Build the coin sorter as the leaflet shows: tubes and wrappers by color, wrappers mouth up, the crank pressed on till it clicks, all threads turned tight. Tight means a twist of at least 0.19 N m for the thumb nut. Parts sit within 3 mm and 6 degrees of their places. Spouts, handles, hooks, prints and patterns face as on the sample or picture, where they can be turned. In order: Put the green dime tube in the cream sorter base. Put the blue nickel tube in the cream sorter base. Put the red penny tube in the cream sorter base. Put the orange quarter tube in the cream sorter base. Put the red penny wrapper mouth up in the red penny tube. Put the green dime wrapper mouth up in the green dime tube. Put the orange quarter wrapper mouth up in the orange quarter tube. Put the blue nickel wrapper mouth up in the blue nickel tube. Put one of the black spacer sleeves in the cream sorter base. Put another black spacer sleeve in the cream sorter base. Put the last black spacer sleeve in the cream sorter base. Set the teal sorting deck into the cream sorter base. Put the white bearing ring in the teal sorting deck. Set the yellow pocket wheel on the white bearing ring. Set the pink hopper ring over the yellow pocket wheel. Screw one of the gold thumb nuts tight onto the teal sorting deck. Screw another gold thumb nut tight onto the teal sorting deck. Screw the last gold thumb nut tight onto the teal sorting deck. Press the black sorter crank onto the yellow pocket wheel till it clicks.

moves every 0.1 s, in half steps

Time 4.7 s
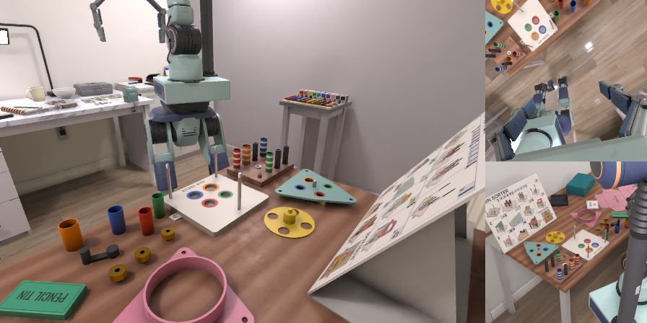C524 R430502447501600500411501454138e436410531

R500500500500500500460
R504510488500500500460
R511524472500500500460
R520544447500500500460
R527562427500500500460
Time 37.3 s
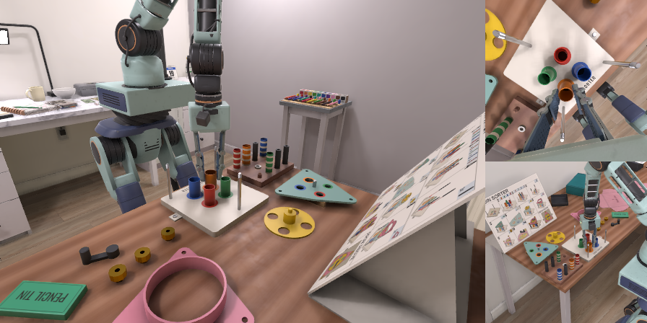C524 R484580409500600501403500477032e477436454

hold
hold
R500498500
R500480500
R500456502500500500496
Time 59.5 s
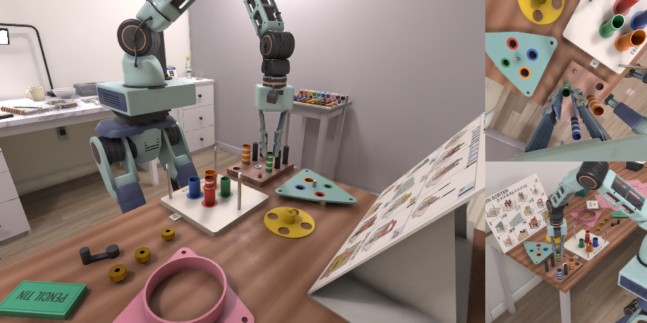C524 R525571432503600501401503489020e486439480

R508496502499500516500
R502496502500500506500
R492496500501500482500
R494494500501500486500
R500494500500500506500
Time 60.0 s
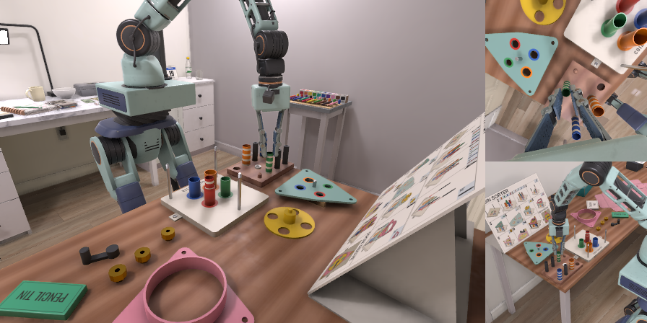C524 R525571432505600501401505489020e485438479

R502494502500500512500
hold
hold
R500498500
R500500500500500500506
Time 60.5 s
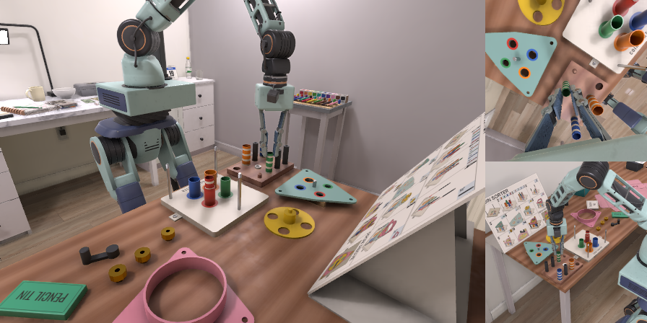C524 R525571432500600500401500489020e487440481

hold
hold
hold
R498504500
R498516500
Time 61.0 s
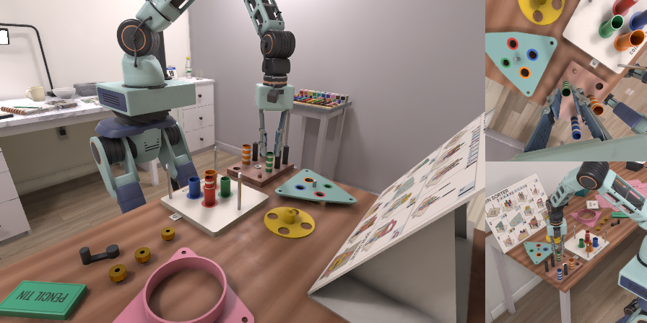C524 R525571432500600500401500489026e487440481

R498524500
R500518500
hold
hold
R500500500500500500492
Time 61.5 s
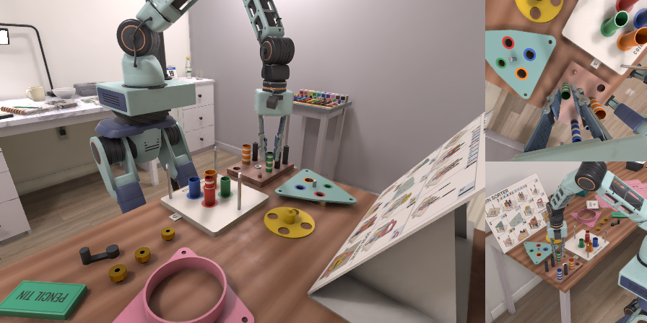C524 R525575432500600500401500489026e489442480

hold
hold
hold
hold
R500496500
R500492500
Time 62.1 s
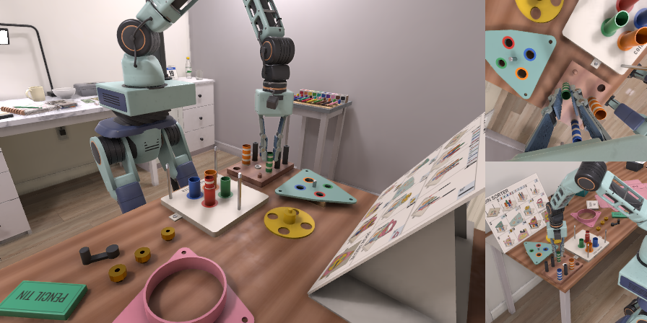C524 R525575432500600500401500489020e489442480

hold
hold
R504492500498500508500
R506492500498500512500
R500492500500500494497e492490500
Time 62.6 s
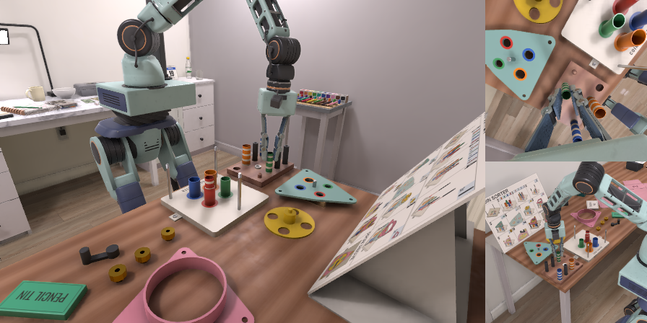C524 R525574432495600499401495489020e491444482

R492492500503500478500
R498492500500500494500
R506494500499500520500
R502494500500500506500
R494494500501500484500
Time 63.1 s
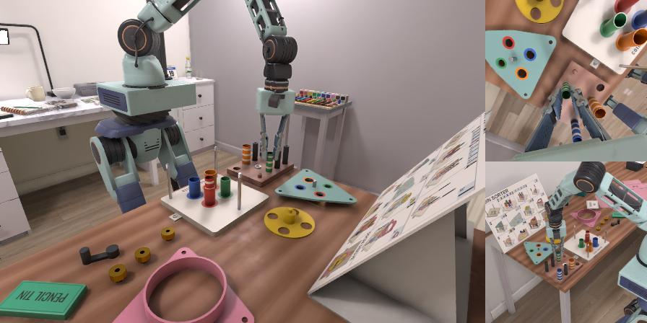C524 R525574432501600500401501489020e490443481

R498494500500500496500
R506496500499500518500
R502496500500500504500
R492496500501500482500
R494496500500500488500
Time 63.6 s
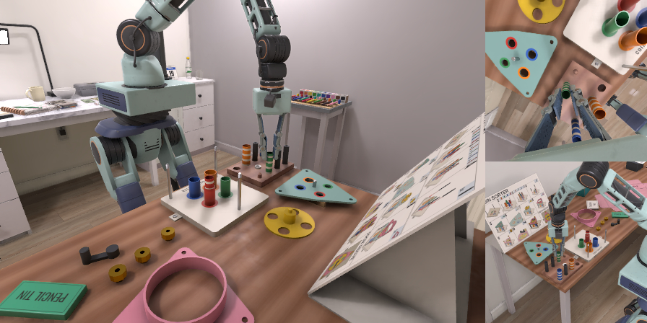C524 R525574432504600501401504489020e487440479

R500496500500502506500
R502496500498500510500
R500496500
R500496500500500502500
hold
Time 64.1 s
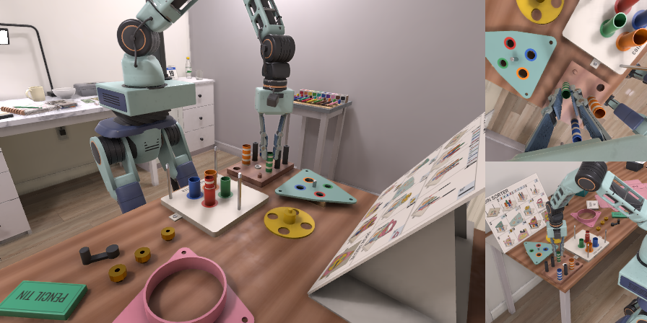C524 R525573432500600500401500489020e489442481

hold
R504496500500500506500
R506496500500500510500
R500496500500500496500
R492496500501500480500
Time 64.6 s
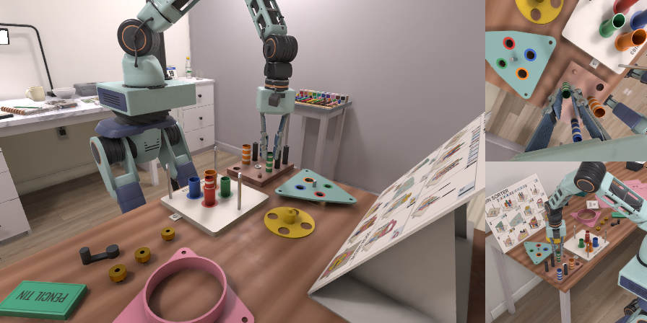C524 R525573432498600500401498489020e489442481

R498496500500500494500
R508496500499500518500
R502496500500500506500
R492496500501500484500
R498496500500500494500
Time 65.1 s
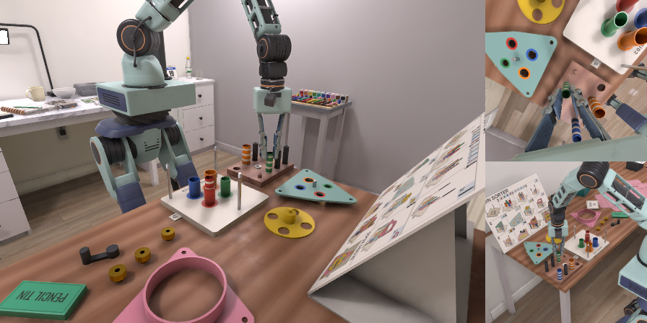C524 R525573432504600501401504489020e487440479

R508496500499500516500
R502494500500500506500
R492494500501500482500
R492494500500500488500
R500494500500500508500
